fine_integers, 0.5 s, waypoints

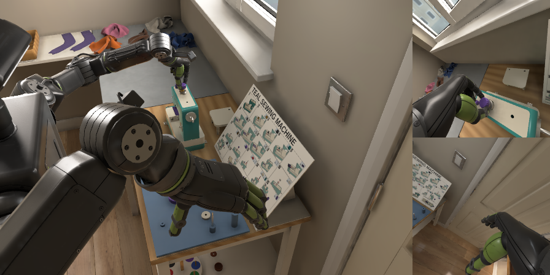R 360 -334 511, 0 0 -100, 100 0 0, 96, tips 15 -12 123, 21 106 124, 4 106 125, -13 107 122, -28 104 102. L 502 473 247, 0 0 -100, -66 -75 0, 11, tips 15 -28 124, 15 -63 126, 6 -43 73, -10 -41 65, -21 -39 59. Base. Camera 261 -632 930, 22 73 -64, 96 -30 -1
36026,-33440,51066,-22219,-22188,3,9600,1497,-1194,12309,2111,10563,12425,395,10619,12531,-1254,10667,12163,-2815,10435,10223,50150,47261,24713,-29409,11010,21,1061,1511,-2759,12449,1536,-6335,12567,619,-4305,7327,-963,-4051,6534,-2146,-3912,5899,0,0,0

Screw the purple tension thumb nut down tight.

36068,-33368,51073,-22223,-22191,-11,9600,1493,-1192,12310,2113,10562,12425,393,10618,12531,-1256,10666,12164,-2816,10434,10224,50127,47256,24679,-26469,16889,60,0,1712,-4968,11808,1819,-4287,11840,627,-4324,6743,-955,-4043,5973,-2033,-3915,5489,3,8,2
